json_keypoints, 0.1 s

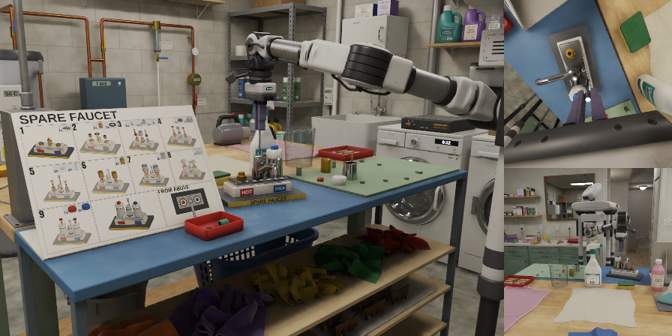R 710 365 1060, 0 0 -100, 99 -15 0, 11. Base. Camera -339 1082 1208, 82 -54 -21, -55 -84 1
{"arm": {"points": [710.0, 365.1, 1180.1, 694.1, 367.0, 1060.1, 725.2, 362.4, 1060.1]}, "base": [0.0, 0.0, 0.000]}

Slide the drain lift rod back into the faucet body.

{"arm": {"points": [704.7, 383.8, 1174.1, 694.3, 385.2, 1054.1, 714.1, 382.3, 1054.1]}, "base": [-0.1, 0.0, 0.000]}
